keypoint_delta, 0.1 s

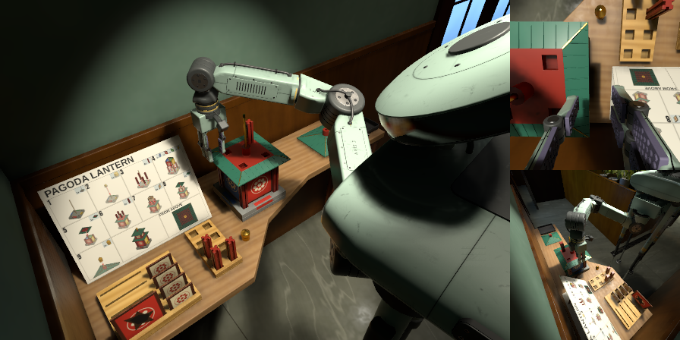R -144 625 815, 1 100 2, -80 2 -59, 38. Base. Camera 889, -2 66 75, 100 4 0

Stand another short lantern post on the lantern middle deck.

R508524451499501499499500499 B500500500
